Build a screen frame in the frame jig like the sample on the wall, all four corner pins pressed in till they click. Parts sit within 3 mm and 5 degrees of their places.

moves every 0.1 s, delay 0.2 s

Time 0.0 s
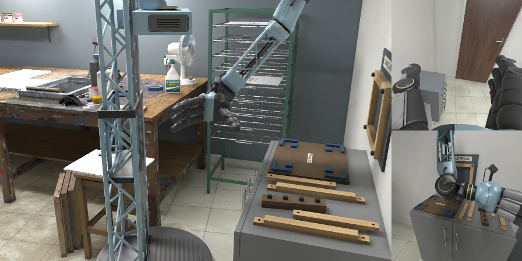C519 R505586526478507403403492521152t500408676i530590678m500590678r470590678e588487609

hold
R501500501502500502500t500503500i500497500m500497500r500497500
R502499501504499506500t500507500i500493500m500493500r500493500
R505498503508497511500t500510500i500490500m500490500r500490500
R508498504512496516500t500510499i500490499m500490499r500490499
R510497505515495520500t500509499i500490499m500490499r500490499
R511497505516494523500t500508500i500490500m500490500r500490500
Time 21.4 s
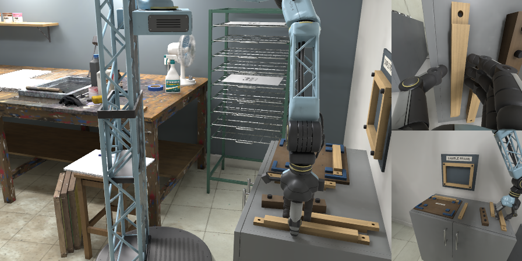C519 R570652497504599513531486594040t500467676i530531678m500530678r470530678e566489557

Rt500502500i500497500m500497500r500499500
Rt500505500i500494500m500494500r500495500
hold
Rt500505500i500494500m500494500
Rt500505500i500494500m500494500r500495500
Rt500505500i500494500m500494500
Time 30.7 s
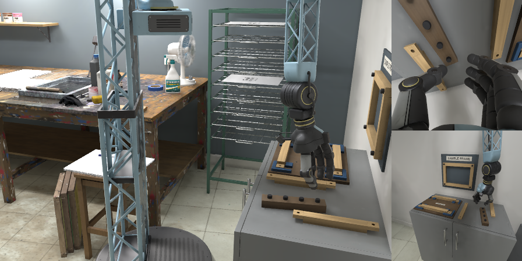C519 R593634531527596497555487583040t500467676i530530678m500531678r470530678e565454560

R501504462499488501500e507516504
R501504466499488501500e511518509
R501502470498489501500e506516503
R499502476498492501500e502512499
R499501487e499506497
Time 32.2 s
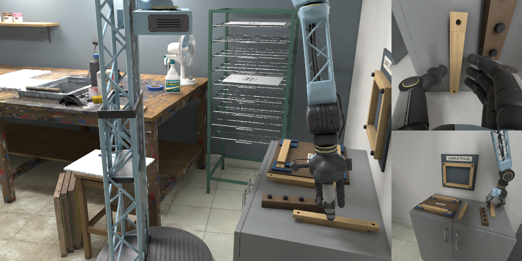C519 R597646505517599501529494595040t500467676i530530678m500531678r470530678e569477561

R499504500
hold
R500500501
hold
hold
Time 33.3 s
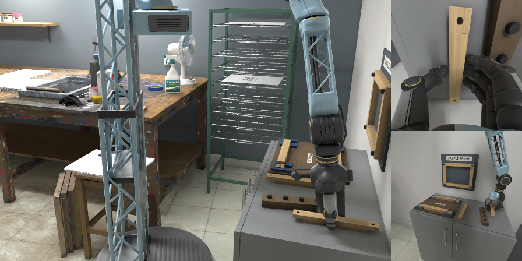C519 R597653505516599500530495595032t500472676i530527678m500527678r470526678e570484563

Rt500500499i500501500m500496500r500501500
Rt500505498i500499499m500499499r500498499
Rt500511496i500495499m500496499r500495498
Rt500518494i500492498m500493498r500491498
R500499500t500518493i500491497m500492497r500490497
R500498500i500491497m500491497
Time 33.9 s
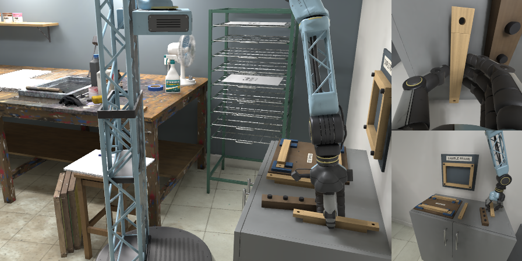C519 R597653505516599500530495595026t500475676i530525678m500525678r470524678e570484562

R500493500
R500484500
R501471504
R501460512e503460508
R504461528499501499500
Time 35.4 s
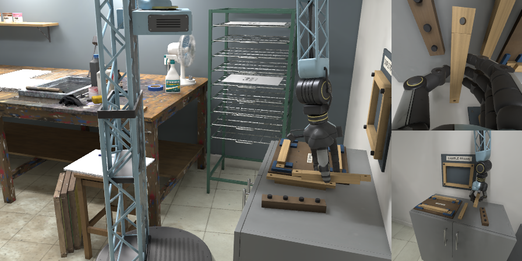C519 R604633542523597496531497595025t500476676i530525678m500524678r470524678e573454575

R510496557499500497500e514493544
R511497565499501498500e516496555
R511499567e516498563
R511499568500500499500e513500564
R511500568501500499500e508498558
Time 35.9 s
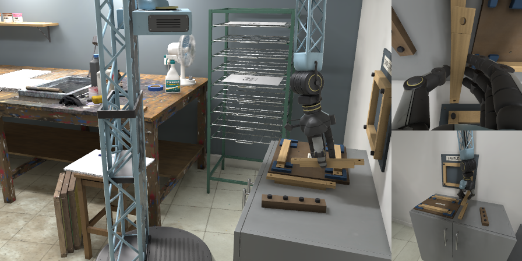C519 R608631567527596494531497595025t500476676i530525678m500524678r470524678e581451597

R511500568502499500500e505500553
R512501567503499501500e502498546
R513502567503499501500e501499539
R512504567504500502500e500500531
R512504567505499503500e499499525
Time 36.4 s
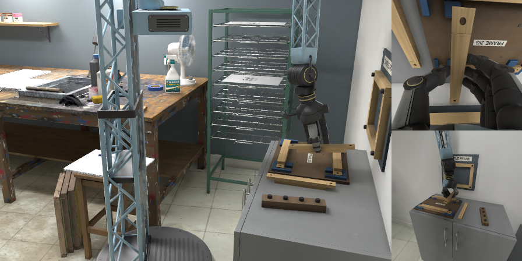C519 R614632602528596496531495595025t500476676i530525678m500524678r470524678e585451626

R512505566505499503500e499502520
R512505566505499503500
R512505566505499503500
R512506563505499503500
R510508556505499503500
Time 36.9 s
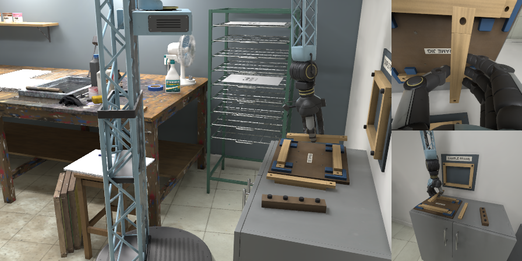C519 R620634636523597503530490595025t500476676i530525678m500524678r470524678e585452640

R507511540504499502500
R504512523
R502508509
hold
R501499500
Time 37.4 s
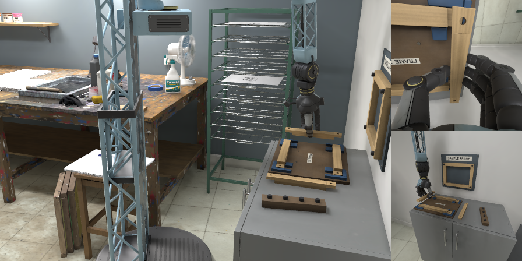C519 R624639660519598509530485594025t500476676i530525678m500524678r470524678e586457646

hold
R500500500501500500500
R498503499504499500500
R497507497507499500500
R497510494509499500500
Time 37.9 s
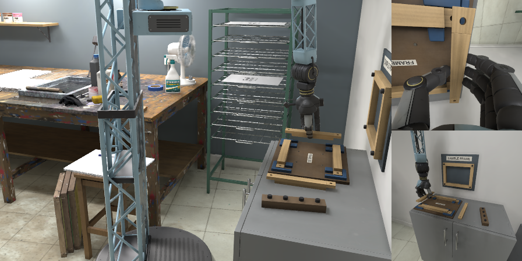C519 R624640661519598510530484594025t500476676i530525678m500524678r470524678e586458646

R497511496510499500500
R498510497508499500500
R500508498505500499500
R503505498t500516494i500491497r500489496
R505503499501500499500
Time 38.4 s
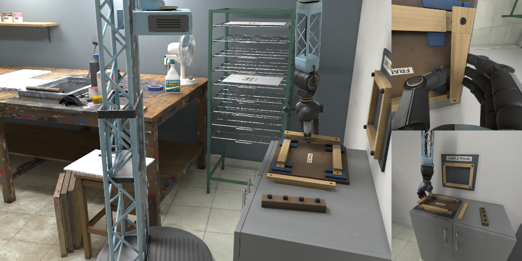C519 R623644660519595523528472592025t500476676i530525678m500524678r470524678e588465624

R503503499500500498500
R500504498499500497500
R498503498497500498500
R497502497495500500500
R497501498491500502500
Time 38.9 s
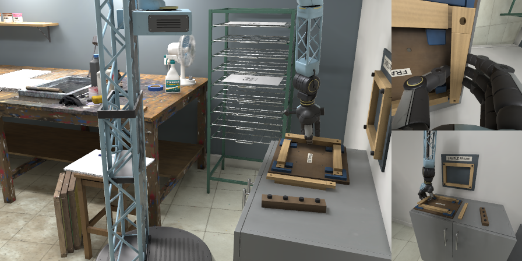C519 R624647659521595525527470591025t500476676i530525678m500524678r470524678e588468622

R498501499488500504500
R499502502487500504500
R500503502488500504500
R501504502490500503500
R501504503493501502500
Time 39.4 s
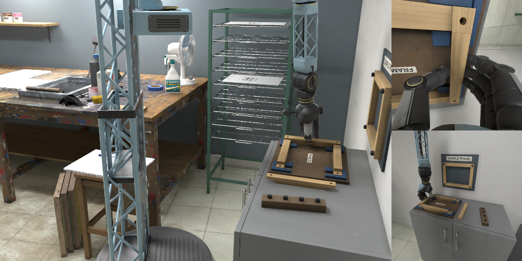C519 R623648659518598510528485595025t500476676i530525678m500524678r470524678e587466643

hold
R500501501498500500500
hold
hold
R500499500t500511496i500493498m500493498r500493498
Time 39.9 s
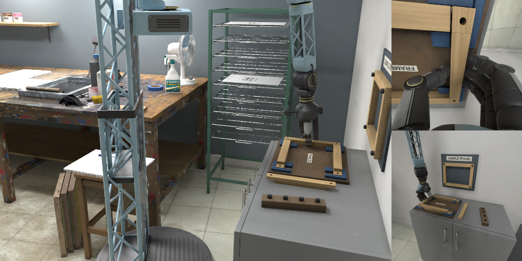C519 R623649659515599500529496596025t500476676i530525677m500524678r470524678e585467656

R500497500t500503499i500498499m500498499r500498499
R500495500t500499500i500501500m500501500r500501500
R499493500
R499485500i500501500m500501500r500501500
R498476497t500499500i500501500m500501500r500501500
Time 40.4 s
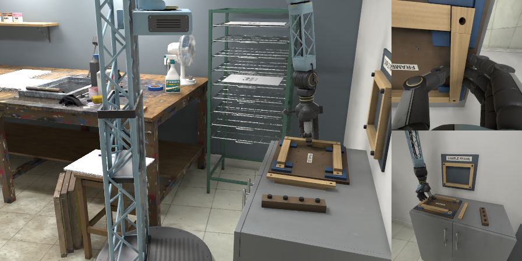C519 R624649659515599500528496596027t500475676i530525677m500525678r470524678e585467657

R494468486500500499500t500497500i500504500m500504500r500503500
R487467473500500497500t500493500i500506500m500506500r500505500
R481475458500501495500m500505500
R476485449499501495500i500502500m500502500
R474493444499501495500i500499500
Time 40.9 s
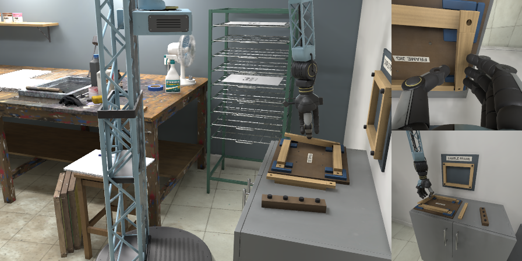C519 R621637654517599500528495596034t500472676i530529678m500529678r470528678e583454655

R475494443499500495500
R474496442499500495500
R475498443499501496500
R475501443500501498500e506505461
R475503443e506505451
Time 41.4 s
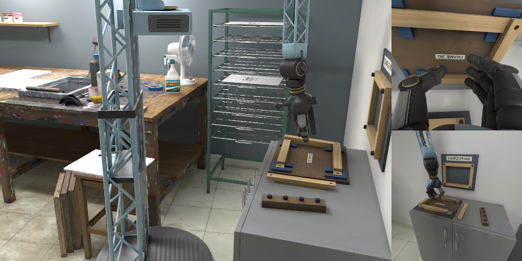C519 R609631627526596499529494596041t500467676i530530678m500531678r470530678e583450648

R475504442
R475505443501500501500
R475506444
R475507443502501502500
R477507446502501502500
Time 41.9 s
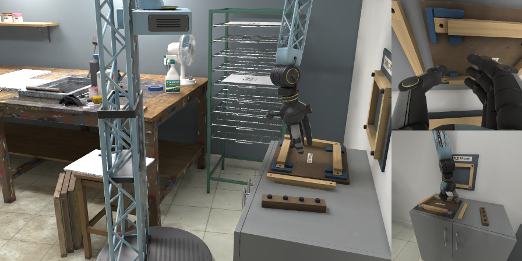C519 R596633598528596499529493595041t500467676i530530678m500531678r470530678e586453625

R480507452502500502500
R484506465
R489504476501500502500
R494501488
hold
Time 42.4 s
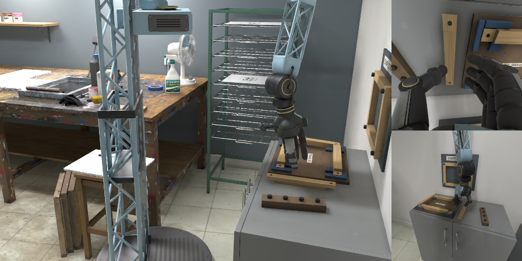C519 R586636573525597502530491595041t500467676i530530678m500531678r470530678e583456598

R500500500
hold
hold
hold
R504508501499500502500
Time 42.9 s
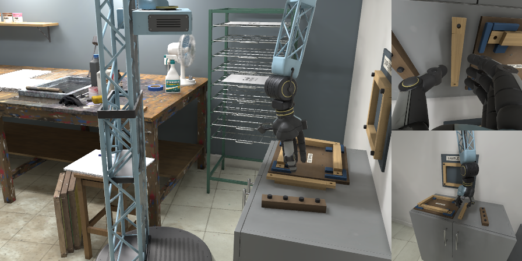C519 R584637570524597502530490595041t500467676i530530678m500531678r470530678e581456594

R509518501499500505500
R512528502499500506500
R511531500500500506500
R506530501500500504500
R503523500500500502500
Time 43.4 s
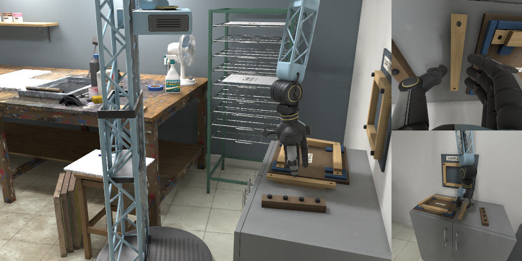C519 R587643570519598501531493595041t500467676i530530678m500531678r470530678e582461593

R500513501
hold
hold
hold
Rt500502500m500499500r500499500
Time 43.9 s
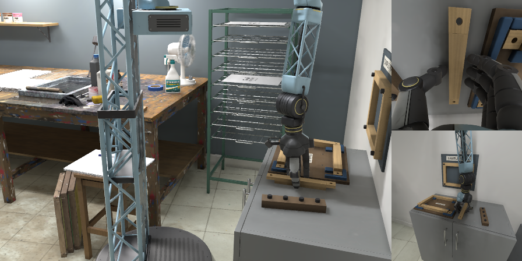C519 R588653571514599501531494595040t500467676i530530678m500531678r470530678e582469590

Rt500505500i500496500m500496500r500495500
hold
Rt500505500m500496500r500495500
Rt500505500i500496500m500496500r500495500
Rt500505500i500496500m500496500r500496500
Rt500505500m500496500r500495500
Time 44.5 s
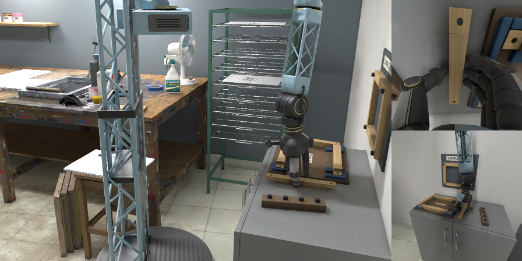C519 R588653570515599501531494595033t500472676i530527678m500527678r470526678e583469590

Rt500499500i500501500m500496500r500501500
Rt500504499i500499500m500499500r500498500
Rt500510496i500496499m500497499r500495498
Rt500517494i500492498m500494498r500491497
Rt500518493i500491497m500492497r500491497
Rr500491497
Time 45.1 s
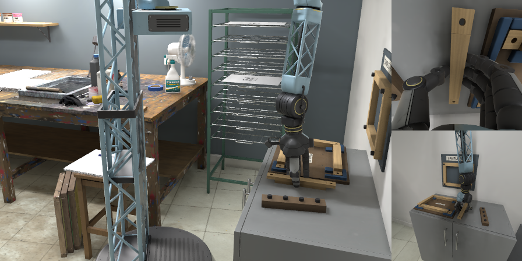C519 R588653570515599501531494595026t500475676i530525678m500524678r470523678e583469590

R500499500m500491497
R500497500r500490497
R500491500
R500483501
R502472503
R505465508499500501500
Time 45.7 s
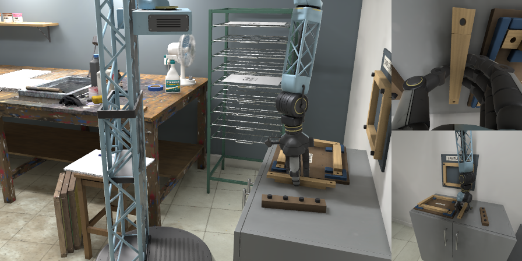C519 R588651571515599501531494595025t500476675i530524677m500524678r470523678e582468590

R514468521497500501500
R522479535495500502500
R526492543494499502500
R525500540494499502500
R517507528
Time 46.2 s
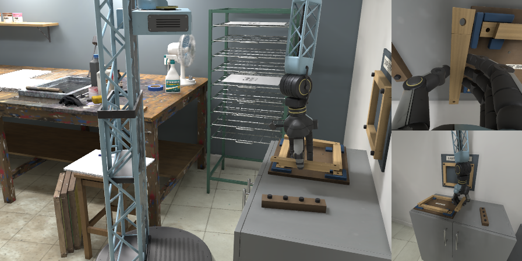C519 R593638578514599498531498595025t500476675i530524677m500524678r470523678e583454601

R511510515498500501500
R504508505
R502503502
hold
hold
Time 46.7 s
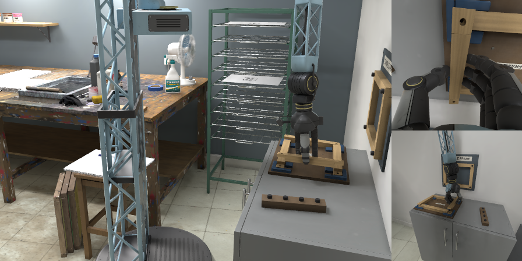C519 R601640590511599492530505595025t500476675i530524677m500524678r470523678e586457618

R499503500497499501500
R498505500495499503500
R498508502493498505500
R497509502493498506500
R498510501494499504500
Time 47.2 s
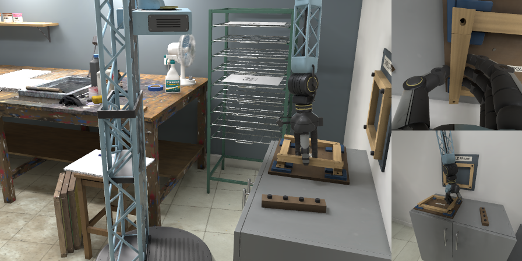C519 R601641591510599489529508595025t500476675i530524677m500524678r470523678e587459623

R500508500496500502500
R503505500
R506503498499500500500
R505503499499500498500
R501504501499500496500
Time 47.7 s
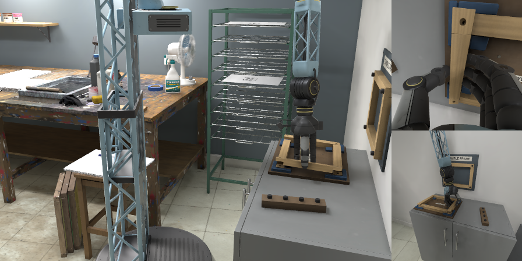C519 R600646591504598481526518595025t500476675i530524677m500524678r470523678e588464630

R500503504501500496500
R500502504503500497500
R500502502508500497500
R499502501512499496500
R499503500513499496500
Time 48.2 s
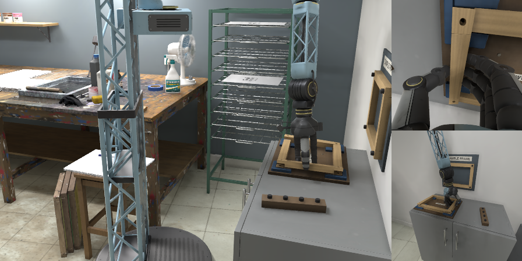C519 R602647591508598482527516595025t500476675i530524677m500524678r470523678e588467635

R499504500512500496500
R499505499509500497500
R499505499507500498500
hold
R500501500502500499500
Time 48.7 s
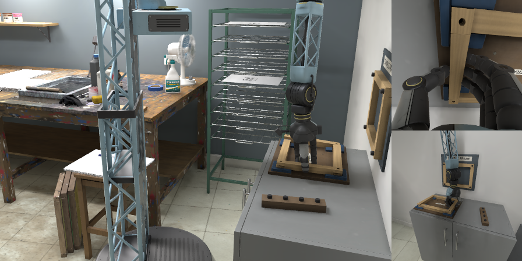C519 R601649591514599499528497596025t500475676i530523677m500523677r470522678e587465610

hold
hold
R500499500t500513496i500495499m500494498r500494498
R500498500t500504499i500498500m500498500r500498500
R500496500t500499500i500501500m500501500r500501500
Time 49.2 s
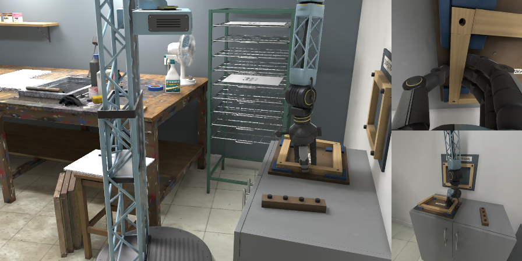C519 R601650591516599503527492596025t500475676i530524677m500523677r470522678e586466604

R500493500
R500488500m500501500
R499483500t500500499i500501500m500501500r500501500
R499478500t500497500i500503500m500503500r500503500
R500475499t500494500i500506500m500506500r500507500
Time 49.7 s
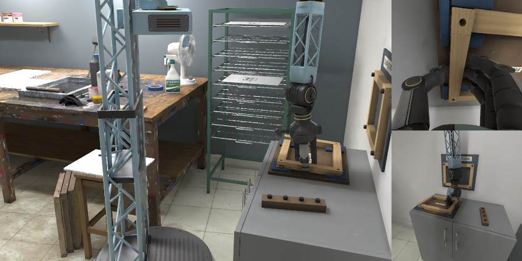C519 R601648591516599503527492596028t500473676i530525677m500524678r470524678e585463604

R499478500m500505500
R500483500t500496500i500503500
R500491501
hold
hold
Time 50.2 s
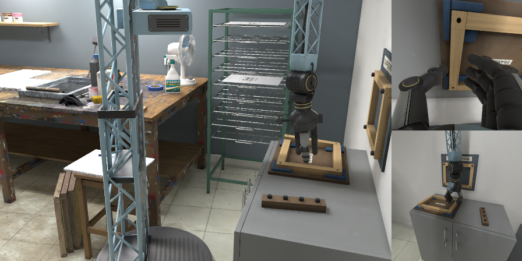C519 R601636591516599503527492596039t500468676i530531677m500530678r470530678e583452603

hold
Rt500497501i500505502m500503501r500505501
Rt500483505i500524505m500518504r500521503
Rt500461506i500557500m500539505r500553502
Rt500448500i500573488m500550500r500579485
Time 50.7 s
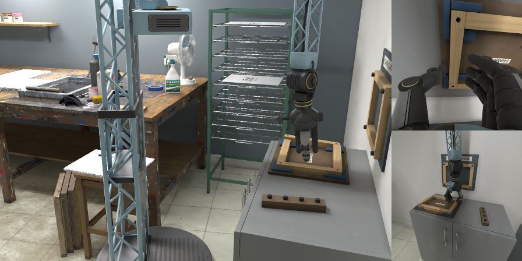C519 R601636591516599503527492596042t500466676i530533679m500532678r470533679e583451603

Rt500458497i500563480m500543496r500565481
Ri500541478m500526495r500536483
Rt500486496i500521486r500516489
Rt500492497i500511491r500512491
hold
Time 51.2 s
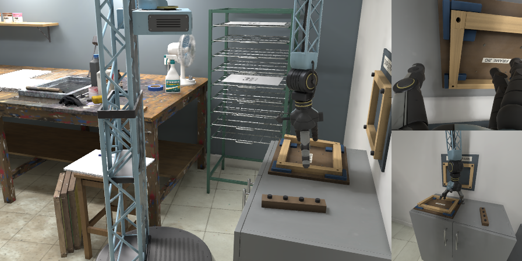C519 R601636591516599504527492596149t500415679i530613666m500587679r470613666e583451602

R497499496500501500500t500500499m500497500
R493497489499502499500t500505499m500493499
R487495477497505497500t500509500m500490500
R480495466495508495500t500511499m500490499
R474496456494510494500t500510500m500490500
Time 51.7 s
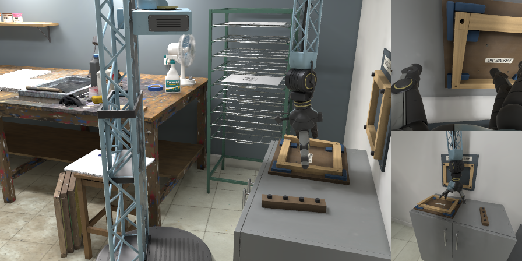C519 R600635588517599502529493595149t500412676i530624657m500585679r470625657e582451603

R471497449493511494500t500508500m500490500
R470498444495512497500t500507500m500490500
R470501444497512501500t500506500m500489500
R472504447501511505500t500506499m500489500e489502452
R476506456503509507500t500507499m500488500e487501453
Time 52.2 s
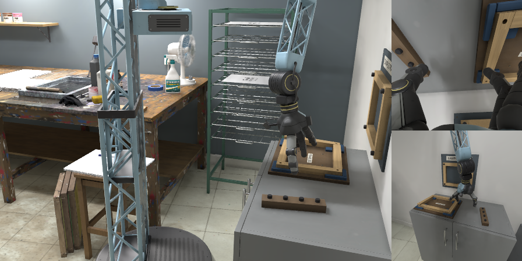C519 R586633564523597490546498589120t500425677i530624657m500569678r470625657e584455607

R481505462505507508500t500508499m500488500e484499452
R483506468505506507500t500508500m500488500e483498455
R487505473504505506500t500509500m500489498e482500457
R489505479503504505500t500509500m500489493e482499461
R492505483503503505500t500509500m500489488e482499464
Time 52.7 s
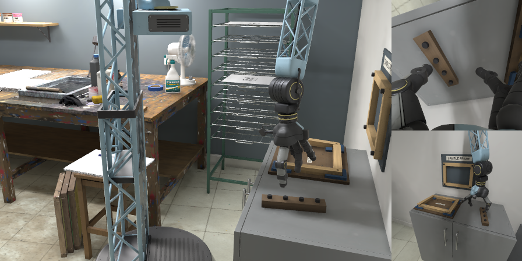C519 R575636543511599494558499581093t500435676i530624657m500551678r470625657e578456583

R491505483503503505500t500509500m500489485e486504472
R492507483503503504500t500509500m500490488e495509487
R492510485503503504500t500510497m500490494e503516499
R494512489502502504500t500511492m500490498
R497507494501501502500t500512487m500489500
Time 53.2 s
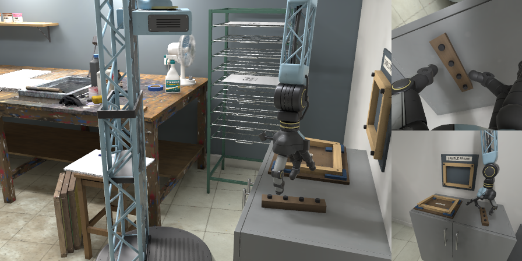C519 R571639534503600499563499578063t500447676i530624657m500533661r470625657e571457568

Rt500511485m500494500
Rt500510489m500495500
Rt500508494
Rt500507498
R500500500t500506500
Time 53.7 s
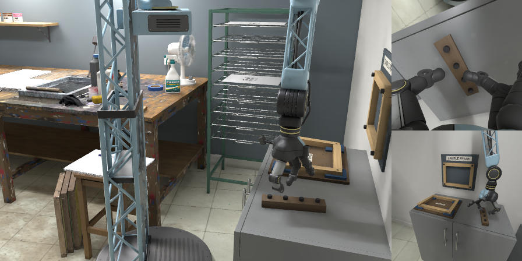C519 R569642532500600500564500577034t500465659i530624657m500522660r470625657e572462570

Rt500505501
R500503500t500506500
R501511501t500505500
R501519501t500501499m500498499
R500522500t500502498i500497503m500494497r500498501
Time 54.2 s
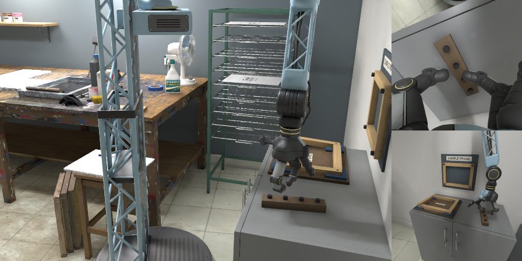C519 R569643532500600500564500577024t500474658i530624657m500521660r470625657e572462569

R501518500t500501500i500501500m500500499r500500499
R500511500t500501500i500500501m500499500r500500499
Rt500502501i500501499m500503502r500502498
Rm500502501r500501500
R500499500i500501499
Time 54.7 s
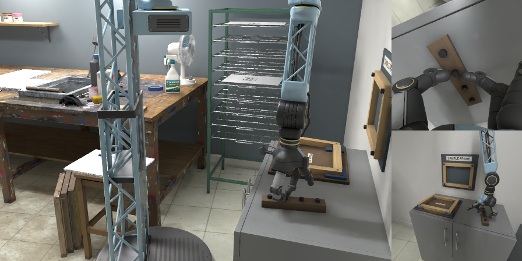C519 R570651532500600500564500577020t500476658i530625657m500519659r470624657e573470568

Ri500504496
Rt500501500i500503497m500499500
Rt500504500i500503497m500496500
Rt500505500m500495500
Rm500495500
Rt500504500m500495500
